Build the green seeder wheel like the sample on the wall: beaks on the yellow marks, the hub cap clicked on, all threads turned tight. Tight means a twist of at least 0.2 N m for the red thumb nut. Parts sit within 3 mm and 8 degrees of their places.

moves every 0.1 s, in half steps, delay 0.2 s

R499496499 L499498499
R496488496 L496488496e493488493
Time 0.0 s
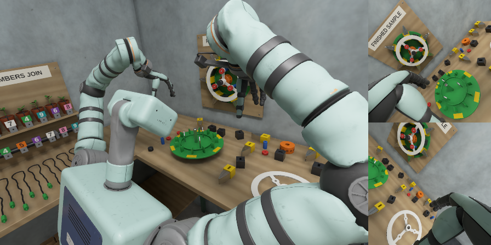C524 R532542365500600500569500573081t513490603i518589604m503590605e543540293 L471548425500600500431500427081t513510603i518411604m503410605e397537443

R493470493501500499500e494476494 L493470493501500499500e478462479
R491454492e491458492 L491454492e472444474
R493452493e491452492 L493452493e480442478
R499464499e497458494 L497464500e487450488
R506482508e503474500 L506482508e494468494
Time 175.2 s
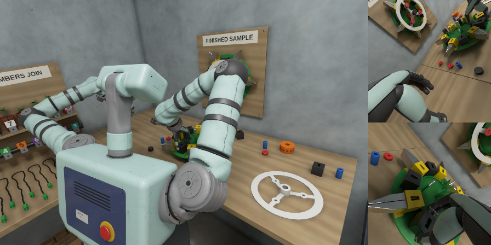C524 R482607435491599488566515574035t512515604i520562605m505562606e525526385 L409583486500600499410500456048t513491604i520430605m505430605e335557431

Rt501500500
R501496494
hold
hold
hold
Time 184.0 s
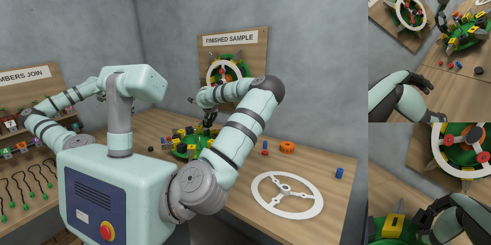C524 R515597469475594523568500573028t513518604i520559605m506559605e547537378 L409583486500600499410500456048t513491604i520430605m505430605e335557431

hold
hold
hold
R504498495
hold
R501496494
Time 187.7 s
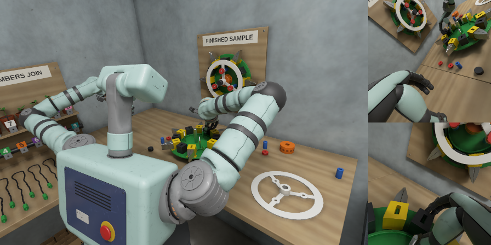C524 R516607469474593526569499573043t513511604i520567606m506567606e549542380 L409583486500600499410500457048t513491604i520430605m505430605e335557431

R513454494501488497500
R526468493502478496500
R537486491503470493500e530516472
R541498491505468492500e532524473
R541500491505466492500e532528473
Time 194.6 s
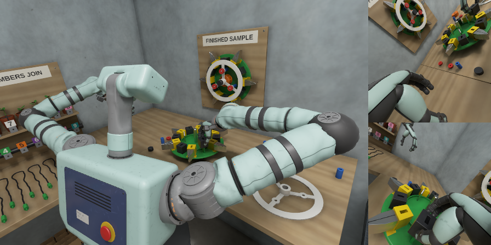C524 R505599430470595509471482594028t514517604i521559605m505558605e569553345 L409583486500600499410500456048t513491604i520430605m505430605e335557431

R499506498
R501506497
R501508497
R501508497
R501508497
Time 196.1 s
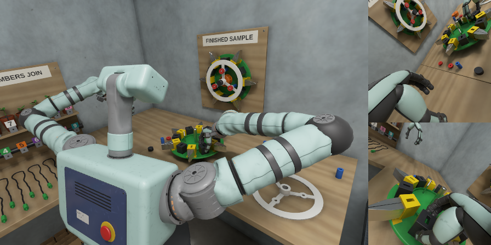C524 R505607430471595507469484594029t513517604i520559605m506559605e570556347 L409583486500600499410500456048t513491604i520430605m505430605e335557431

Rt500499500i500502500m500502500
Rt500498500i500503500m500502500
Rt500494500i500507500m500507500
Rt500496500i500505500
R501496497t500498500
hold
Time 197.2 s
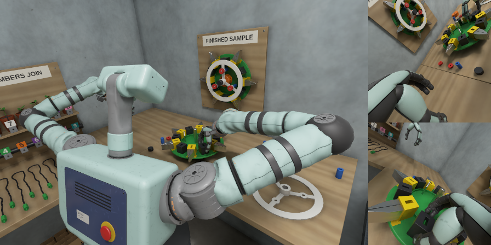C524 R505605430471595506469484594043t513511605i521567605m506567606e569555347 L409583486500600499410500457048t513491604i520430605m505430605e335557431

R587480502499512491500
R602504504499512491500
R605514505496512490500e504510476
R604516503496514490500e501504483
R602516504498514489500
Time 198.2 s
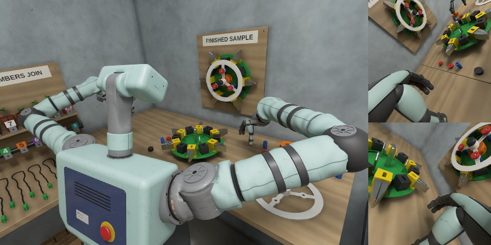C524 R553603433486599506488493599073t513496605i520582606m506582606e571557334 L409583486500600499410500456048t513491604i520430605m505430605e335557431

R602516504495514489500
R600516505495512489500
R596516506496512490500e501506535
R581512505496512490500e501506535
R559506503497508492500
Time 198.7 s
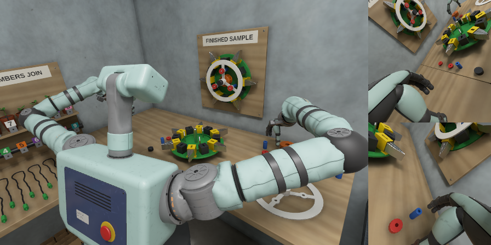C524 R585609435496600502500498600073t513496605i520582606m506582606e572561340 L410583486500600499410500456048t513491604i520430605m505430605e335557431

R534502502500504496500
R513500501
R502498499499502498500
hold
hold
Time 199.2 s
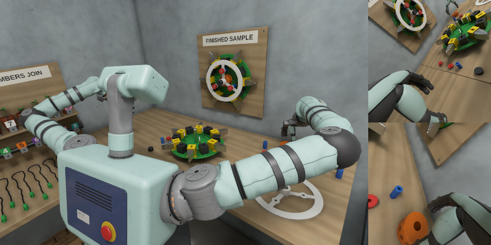C524 R597611436500600500505500600073t513496605i520582606m506582606e572562344 L410583486500600499410500456048t513491604i520430605m505430605e335558431

R497514499t500505500i500496500m500496500
R496530500
R497534499i500496500m500496500
R498528497t500504500i500496500m500496500
R498516497t500504500i500496500m500496500
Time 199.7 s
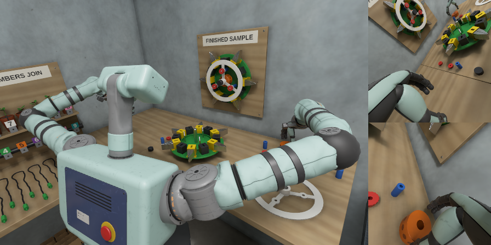C524 R597614436500600500506500600066t513500605i520578606m506579606e572563344 L409583486500600499410500456048t513491604i520430605m505430605e335558431

Rt500504500i500496500m500496500
Rt500504500i500496500m500495500
Rt500504500i500496500m500495500
Rt500504500i500496500m500495500
Rt500499500i500501500m500495500
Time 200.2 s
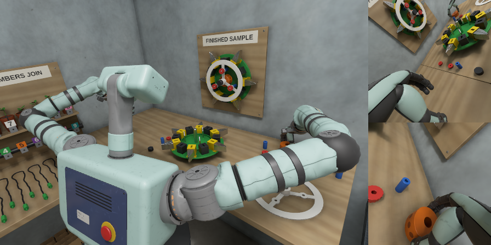C524 R597619436500600500506500600055t513505605i520573606m506573606e572565344 L410583486500600499410500457048t513491604i520430605m505430605e335558431

R499496498m500498500
Rt500509500i499496500m500496499
Rt501521498i499490499m500493498
Rt501527496i499487499m499489497
R499494498m499488497
R499478498t501526495i499487499m500486497
R494462499
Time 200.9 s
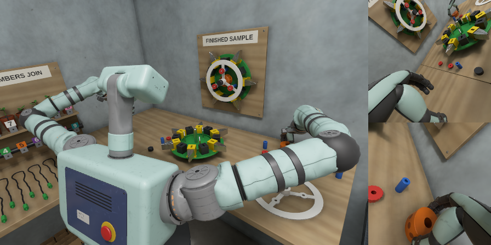C524 R597619436500600500506500600049t513508605i520570605m505569605e572565344 L410583486500600499410500457048t513491604i520430605m505430605e335558431

R486450500
R473444503
R448448507e493474500
R422456511e492472498
R407464514e493478504
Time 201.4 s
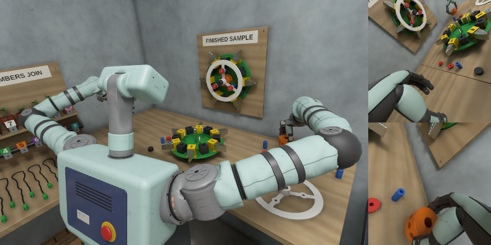C524 R592608436500600500506500600048t513509605i521570605m505569605e571560342 L410583486500600499410500456048t513491604i520430605m505430605e335558431

R401470515e493480511
R399470516e491476515
R401470515
R401470515
R400468513
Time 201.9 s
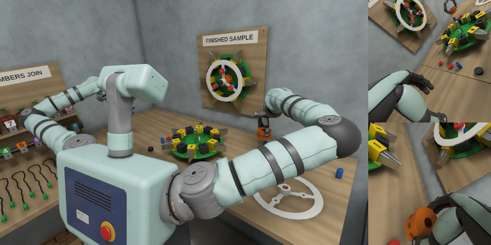C524 R566599441501600500506500600048t513509605i521570605m505569605e569553344 L410583486500600499410500457048t513491604i520430605m505430605e335557431

R400470513500498500500
R401470515
R401470515e475468547
R401470515e469462548
R400470513
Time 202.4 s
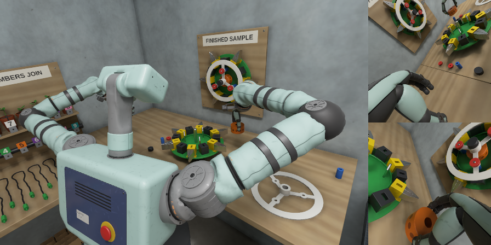C524 R542592445501600500506500600048t513509605i521570605m505569605e566547352 L409583486500600499410500456048t513491604i520430605m505430605e335557431

R400470513
R401470515
R403472514501498502500
R410484512
R425500509
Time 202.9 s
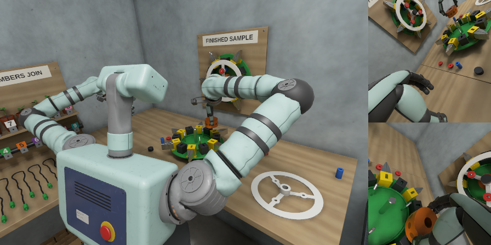C524 R514585450501600500506500600048t513509605i521570605m505569605e555537365 L409583486500600499410500456048t513491604i520430605m505430605e335557431

R455516504
R486526500t503525496
R501518497
hold
hold
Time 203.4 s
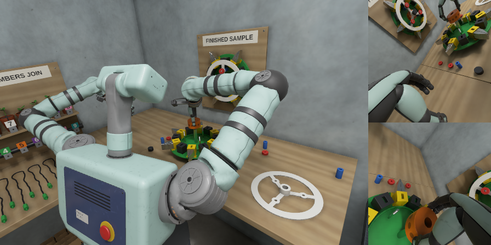C524 R497587453501600500505500600048t513509605i521570605m505569605e547534374 L409583486500600499410500456048t513491604i520430605m505430605e335557431

hold
R501498497t501526495i498487498m500487497
R502502499
R503506498498500501500
R502508496499502503500
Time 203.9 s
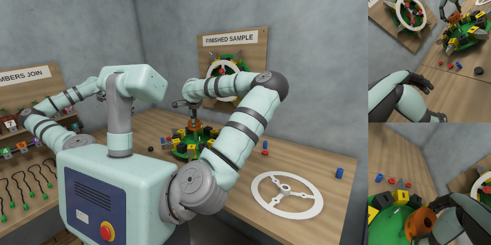C524 R497588453500600500505500600048t514508605i521570605m505568605e547534375 L409583486500600499410500456048t513491604i520430605m505430605e335557431

R501506497499502503500
R501506497
R501508497
R501508497
R501508497
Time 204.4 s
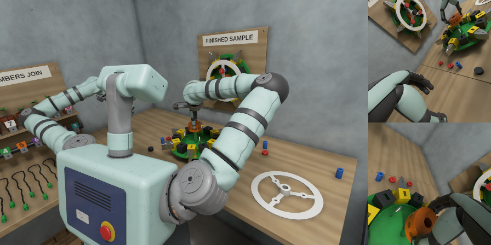C524 R498591453499600499506501600048t514508605i520570605m505568605e548535375 L409583486500600499410500457048t513491604i520430605m505430605e335557431

R501508497t500526495
R501506497
R500506496
R500508496
R501508497e496500505
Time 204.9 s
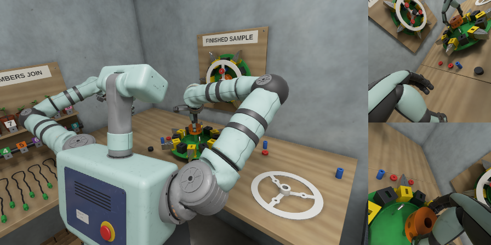C524 R498594453499600499506501600048t513508605i520570605m505568605e548537376 L409583486500600499410500457048t513491604i520430605m505430605e335557431

R501508497
R501506497
R502506496
R502508496
R501508497
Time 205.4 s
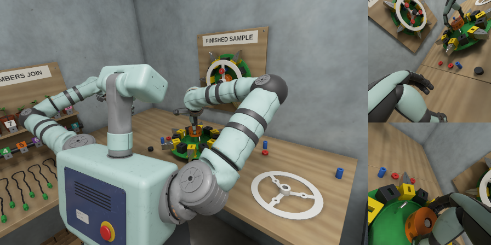C524 R498597453499600499506501600048t513508605i520570605m505568605e548537377 L409583486500600499410500457048t513491604i520430605m505430605e335557431

R501506497
R501506497
R501508497
R501508497
R501508497
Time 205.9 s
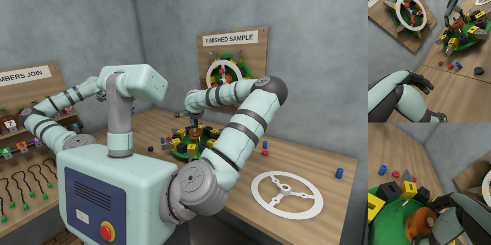C524 R498600453499600499506501600048t513508605i520570605m505568605e548538377 L409583486500600499410500457048t513491604i520430605m505430605e335557431

R501508497
R500508496
R501508494
R502506496
R501506497
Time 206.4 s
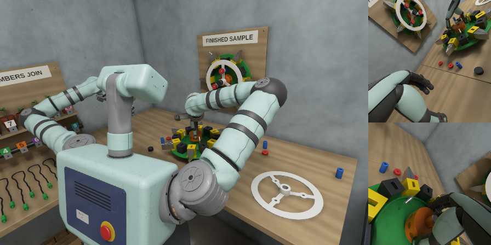C524 R498603453499600499506501600048t513508605i520570605m505568605e549539378 L409583486500600499410500457048t513491604i520430605m505430605e335557431

R501508497
R501508497
R501508497
R501508497t500520497i499491499m500490498
R501504497t500507500i499497500m500497500
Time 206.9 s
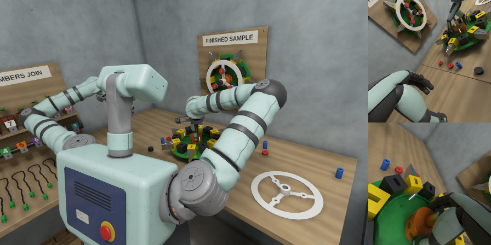C524 R498606453499600499506501600048t513508605i520570605m505568605e549541379 L409583486500600499410500456048t513491604i520430605m505430605e335557431

R501500497t500499500i500501500m500501500
Rt500499500i500501500m500501500
Rt500499500i500502500m500502500
Rt500498500i500502500m500502500
Rt500495500i500506500m500506500
Rt500493500i500508500m500509500
Rt500495500i500505500m500507500
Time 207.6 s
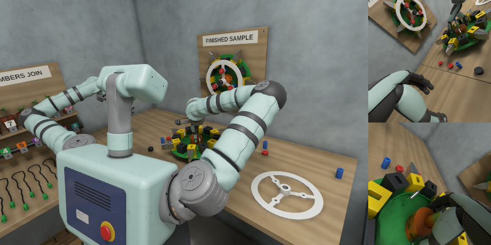C524 R498607453499600499506501600054t513505605i520573605m505571606e549542380 L409583486500600499410500456048t513491604i520430605m505430605e335557431

hold
R501488497
R501474497t500501500
R491456501t500505500i499494500m500495500
R478440509500502500500t500510500i499488500m500489500
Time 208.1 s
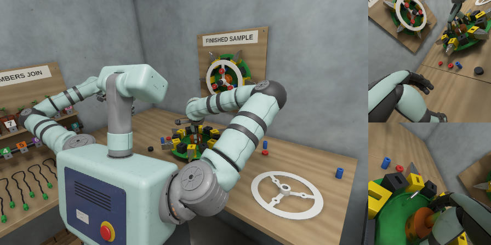C524 R498607453499600499506501600068t513499605i521579605m505579606e549541379 L409583486500600499410500457048t513491604i520430605m505430605e335557431

R454446522500506500500t500511500i500488500m500489500
R431468534502508499500t500511500i500489500m500488500
R420490541502510499500t500509500i500495500m500494500
R418500542502510499500t500503500i500496500m500495500
R417504541502510499500t500503500
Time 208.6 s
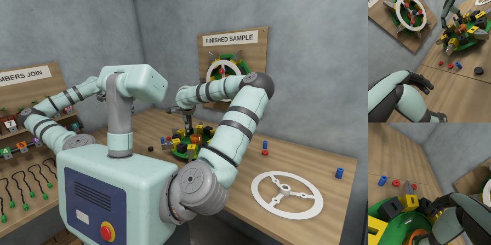C524 R486595459499600499510501599041t513512605i520565605m505565606e535535387 L409583486500600499410500456048t513491604i520430605m505430605e335557431

R417504541503510501500i500498500m500497499
R417508541503510501500t500510498i500494499m500494498
R419516539502510499500t500502500i500499500m500499500e405522541
R433530533502508499500t500499500i500502500m500502500e420528534
R456546520503504501500m500503501
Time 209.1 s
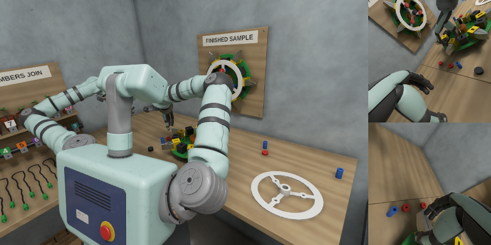C524 R462598471500600499520501598027t513519604i520559605m505559604e510537400 L409583486500600499410500456048t513491604i520430605m505430605e335557431

R478552509
R494544502503502501500
R502524499
R501508497
hold
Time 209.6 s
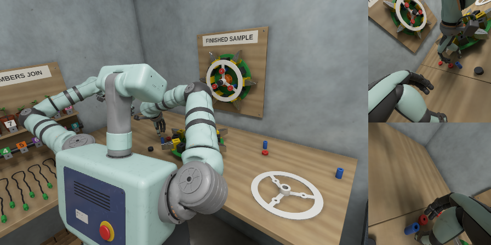C524 R454610476500600500524500597033t513517604i520562605m505562605e502544405 L409583486500600499410500457048t513491604i520430605m505430605e335557431

hold
hold
hold
hold
R504496495
hold
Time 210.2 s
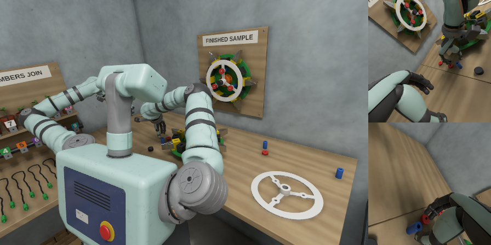C524 R454610476500600500524500597033t513516604i520563605m505562605e502544405 L409583486500600499410500456048t513491604i520430605m505430605e335557431

hold
hold
R499512498t500506500i500496500m500494500
R499528498498498501500
R501532497i500496500m500494500
R501526497t500504500i500496500m500494500
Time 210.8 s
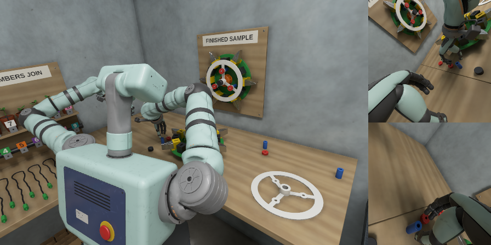C524 R454612476500600500524500597031t513518604i520562605m505561606e503544405 L409583486500600499410500456048t513491604i520430605m505430605e335557431

R500514496t500504500i500496500m500494500
Rt500504500i500496500m500494500e504516507
Rt500504500i500495500m500494500
Rt499504500i500495500m500494499
Rt499499500i500495500m500499499
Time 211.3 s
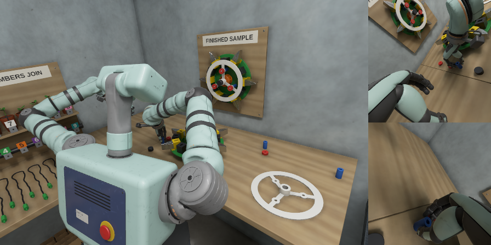C524 R454618476500600499523501597015t513525605i520555605m505551606e503548407 L409583486500600499410500457048t513491604i520430605m505430605e335557431

Ri500495500
R501498497t500506499i500499500m500497499
Rt501512497i499499499m500494498
Rt502513497i499498499
Ri499496499m499494498
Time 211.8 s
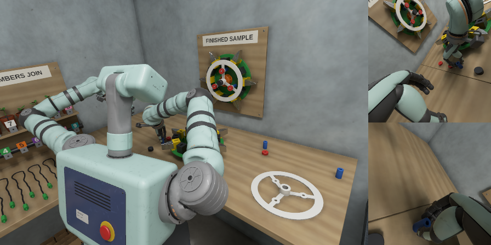C524 R454618476500600499523501597012t512524605i520550606m506548605e503549407 L409583486500600499410500456048t513491604i520430605m505430605e335557431

R501494497i499495498
R501478497t500510497
R502456496
R512432490
R525416480
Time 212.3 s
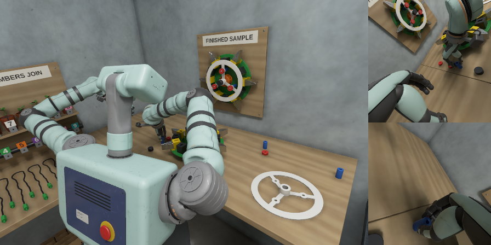C524 R454616476500600499523501597010t514527605i520551605m505547606e504548407 L409583486500600499410500457048t513491604i520430605m505430605e335557431

R547420466
R568434455t500512497m500493497
R580446447t500513496i499494498e574458449
R585454444
R583458443
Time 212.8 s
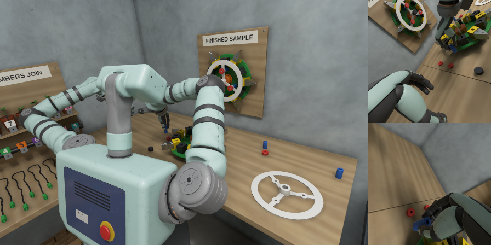C524 R464597469500600500523500597010t513527605i520551605m505547606e515536399 L409583486500600499410500457048t513491604i520430605m505430605e335557431

R574464449m499493496
R553488464
R529510479
R511512491t500512496i499495498m500494497
Rt499510497i500496499m500495498
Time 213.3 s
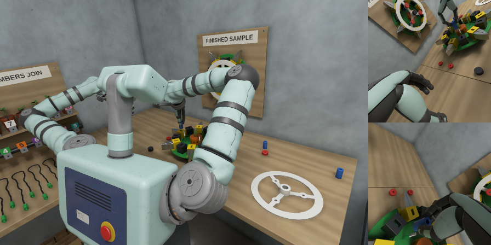C524 R483589456499600500523500597009t513527605i520551605m505547605e533530384 L409583486500600499410500457048t513491604i520430605m505430605e335558431

R501498497
hold
Ri499496499m500494497
R502502496
R502506496501498497500
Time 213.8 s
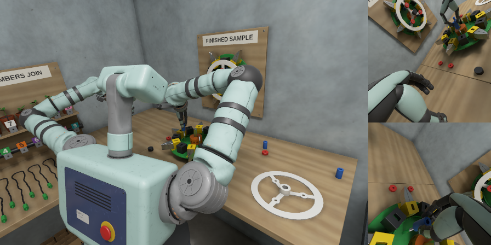C524 R485591456500600499523501597010t513527605i521551605m505548606e534530384 L409583486500600499410500456048t513491604i520430605m505430605e335558431

R502508496
R501508497501500497500
R501508497501500497500
R501508497
R501508497
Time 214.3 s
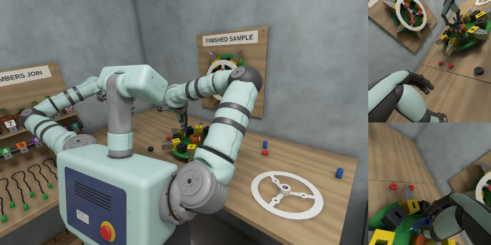C524 R485593455502600500522500598010t513527605i520551605m505548606e534531384 L409583486500600499410500457048t513491604i520430605m505430605e335558431

R501508497
R501508497
R501508497
R501508497
R501506497
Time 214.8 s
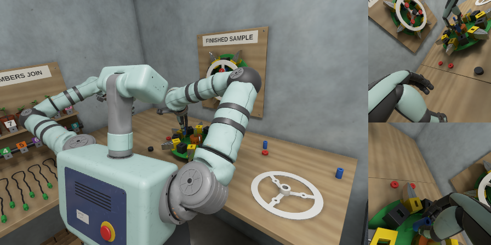C524 R485596456502600500522500598010t513527605i520551605m505548606e534532386 L409583486500600499410500456048t513491604i520430605m505430605e335558431

R501506497
R501508497
R501508497
R501508497
R501508497
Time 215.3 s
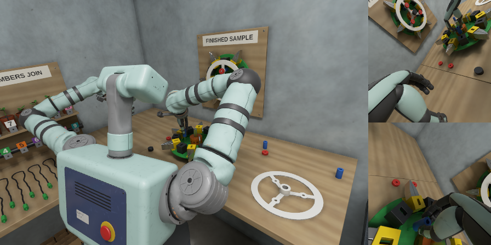C524 R485599456502600500522500598010t513527605i520551605m505548606e534533387 L409583486500600499410500456048t513491604i520430605m505430605e335558431

R501508497
R502508496
R502508496
R501506497
R501508497
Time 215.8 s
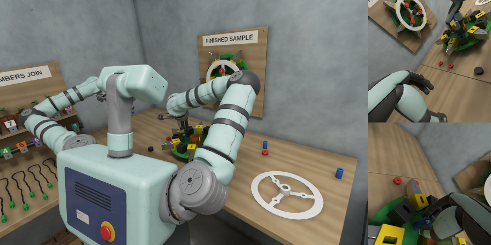C524 R485602456502600500522500598010t513527605i520551605m505547606e535534387 L409583486500600499410500456048t513491604i520430605m505430605e335558431

R501508497
R501508497
R501508497
R501508497t500507498m500495498
R501504497t500502499i500499499m500498499
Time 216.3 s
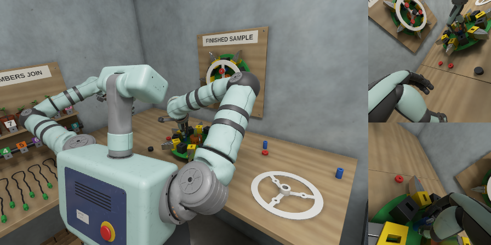C524 R485605456502600500522500598010t513527605i520551605m505547606e535535388 L409583486500600499410500457048t513491604i520430605m505430605e335558431

R501500497t500499500i500501500m500501500
Ri500502500m500502500
Rt500499500i500502500m500502500
Rt500498500i500503500m500503500
Rt500495500i500506500m500507500
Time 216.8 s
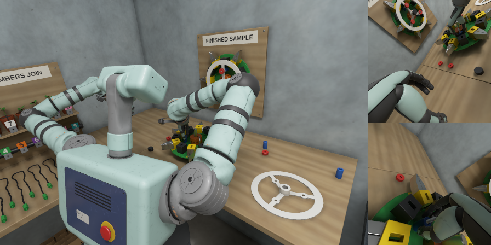C524 R485606456502600500522500598013t513525605i520552605m505549606e535536389 L409583486500600499410500457048t513491604i520430605m505430605e335558431

Rt500494500i500506500m500509500
Rt500496500
hold
R501494497
R501478497
